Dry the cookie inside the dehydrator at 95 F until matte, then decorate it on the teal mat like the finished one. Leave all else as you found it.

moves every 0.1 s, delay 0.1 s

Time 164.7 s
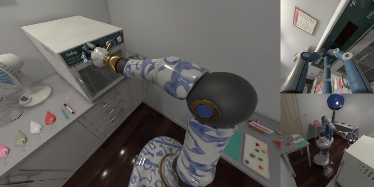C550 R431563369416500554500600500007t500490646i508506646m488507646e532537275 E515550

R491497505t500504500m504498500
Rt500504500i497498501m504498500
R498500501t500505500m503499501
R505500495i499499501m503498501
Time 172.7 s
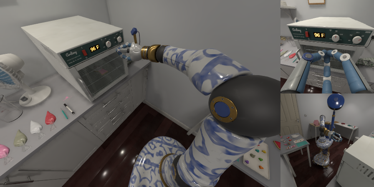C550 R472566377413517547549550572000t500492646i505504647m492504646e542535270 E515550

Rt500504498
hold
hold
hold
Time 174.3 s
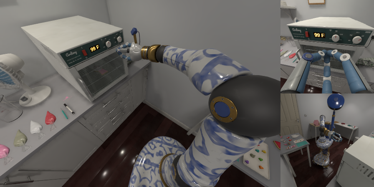C550 R472566377413517547549550572000t500492646i505504647m492504646e541535270 E515550

hold
hold
Rm504498498
hold
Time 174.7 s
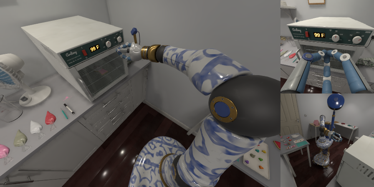C550 R472566377413517547549550572000t500492646i505504647m492503646e541535270 E515550

hold
hold
hold
hold
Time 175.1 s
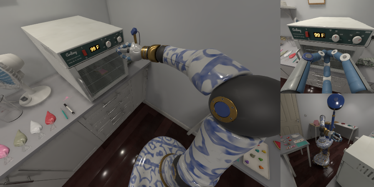C550 R472566377413517547549550572000t500492646i505504647m492504646e541535270 E515550

hold
hold
hold
hold
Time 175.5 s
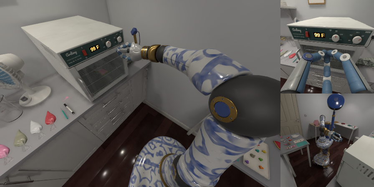C550 R472566377413517547549550572000t500492646i505504647m492504646e541535270 E515550

hold
hold
hold
hold
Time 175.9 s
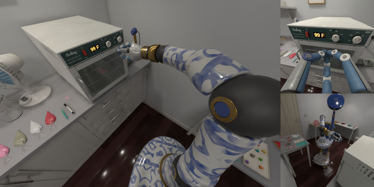C550 R472566377413517547549550572000t500492646i505504647m492504646e541535270 E515550

hold
hold
hold
hold
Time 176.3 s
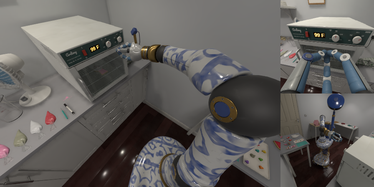C550 R472566377413517547549550572000t500492646i505504647m492504646e541535270 E515550

hold
hold
hold
hold
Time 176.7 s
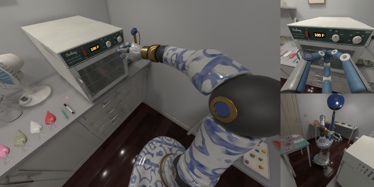C550 R472566377413517547549550572000t500492646i505504647m492504646e541535270 E515550

hold
hold
hold
hold
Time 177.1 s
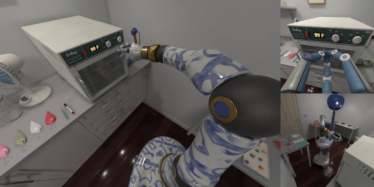C550 R472566377413517547549550572000t500492646i505504647m492504646e541535270 E515550

hold
hold
hold
hold
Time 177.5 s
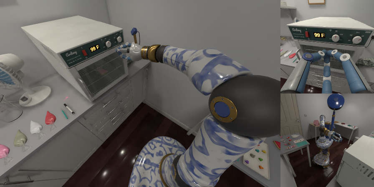C550 R472566377413517547549550572000t500492646i505504647m492504646e541535270 E515550

hold
hold
hold
hold
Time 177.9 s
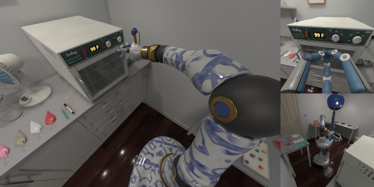C550 R472566377413517547549550572000t500492646i505504647m492504646e541535270 E515550

hold
hold
hold
hold
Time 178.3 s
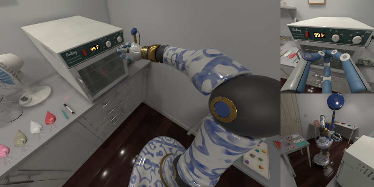C550 R472566377413517547549550572000t500492646i505504647m492504646e541535270 E515550

hold
hold
hold
hold
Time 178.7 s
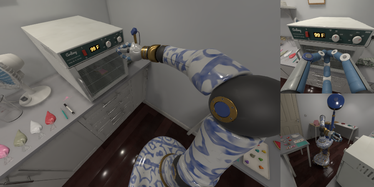C550 R472566377413517547549550572000t500492646i505504647m492504646e541535270 E515550

Rm505498498
hold
hold
hold
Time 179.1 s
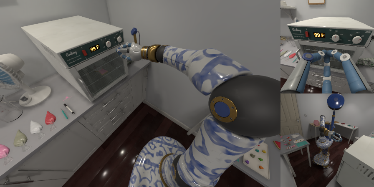C550 R472566377413517547549550572000t500492646i505504647m492504647e541535270 E515550

hold
hold
hold
hold
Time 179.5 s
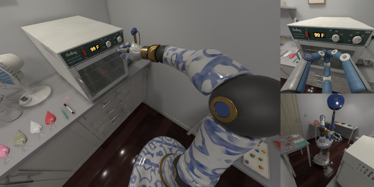C550 R472566377413517547549550572000t500492646i505504647m492504647e541535270 E515550

hold
Rm504498498
hold
hold
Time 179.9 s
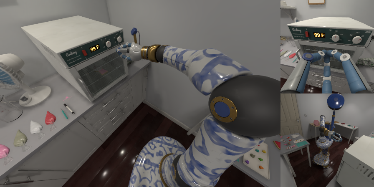C550 R472566377413517547549550572000t500492646i505504647m492504647e541535270 E515550

hold
hold
hold
hold
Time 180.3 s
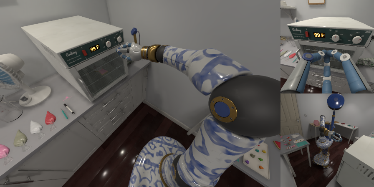C550 R472566377413517547549550572000t500492646i505504647m492504647e541535270 E515550

hold
hold
hold
hold
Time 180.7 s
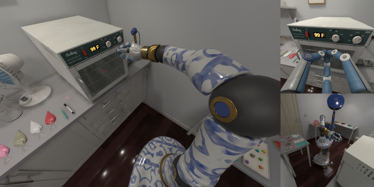C550 R472566377413517547549550572000t500492646i505504647m492504647e542535270 E515550

hold
hold
hold
hold
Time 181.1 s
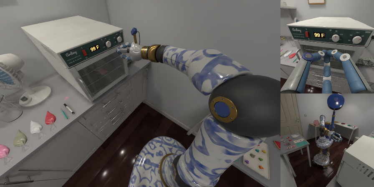C550 R472566377413517547549550572000t500492646i505504647m492504647e541535270 E515550

hold
hold
hold
hold
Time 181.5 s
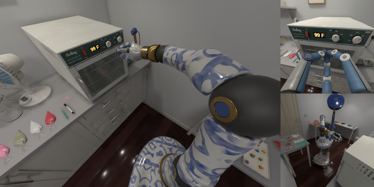C550 R472566377413517547549550572000t500492646i505504647m492504647e542535270 E515550

hold
hold
hold
hold
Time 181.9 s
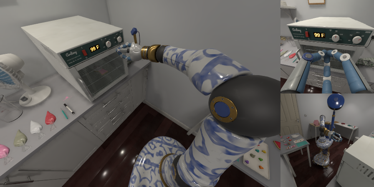C550 R472566377413517547549550572000t500492646i505504647m492504647e541535270 E515550

hold
hold
hold
Ri497498498
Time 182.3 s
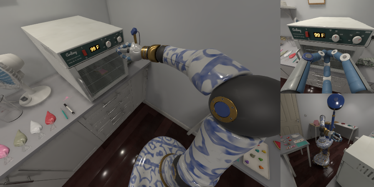C550 R472566377413517547549550572000t500492646i505504647m492504647e542535270 E515550

hold
hold
Ri496498498
hold
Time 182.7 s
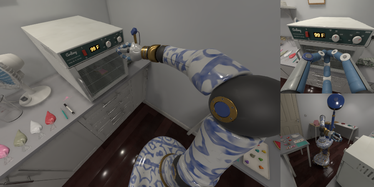C550 R472566377413517547549550572000t500492646i505504647m492504647e541535270 E515550

Rt500505499
hold
Rt500505498
hold
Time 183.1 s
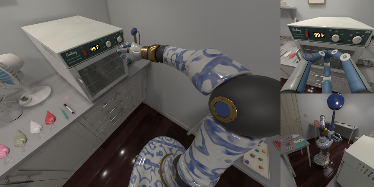C550 R472566377413517547549550572000t500493647i505505647m492504647e541535270 E515550

hold
Rt500504498
hold
hold
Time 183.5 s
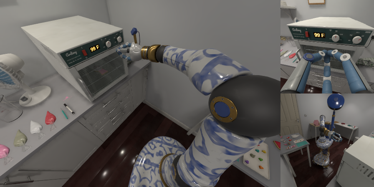C550 R472566377413517547549550572000t500493647i505505647m492504647e541535270 E515550

hold
hold
hold
hold
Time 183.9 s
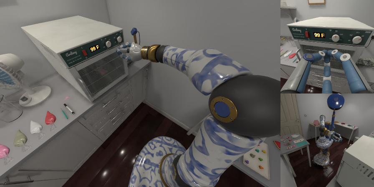C550 R472566377413517547549550572000t500493647i505505647m492504647e541535270 E515550

hold
hold
hold
hold
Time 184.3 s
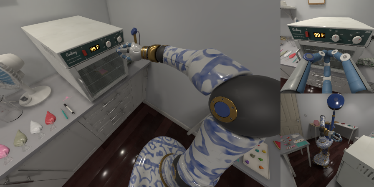C550 R472566377413517547549550572000t500493647i505505647m492504647e541535270 E515550

hold
hold
hold
hold
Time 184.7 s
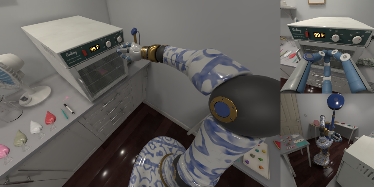C550 R472566377413517547549550572000t500493647i505505647m492504647e541535270 E515550

hold
hold
hold
Rm505497498
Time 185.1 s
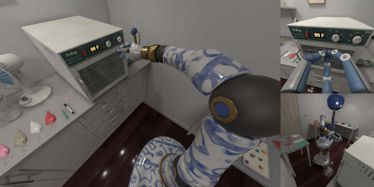C550 R472566377413517547549550572000t500493647i505505647m492504647e541535270 E515550

hold
hold
hold
hold
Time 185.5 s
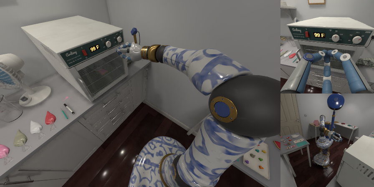C550 R472566377413517547549550572000t500493647i506505647m493504647e541535270 E515550

hold
hold
hold
hold
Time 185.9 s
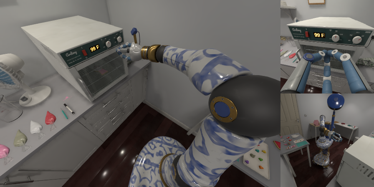C550 R472566377413517547549550572000t500493647i506505647m493504647e541535270 E515550

hold
Rt500503498
hold
hold
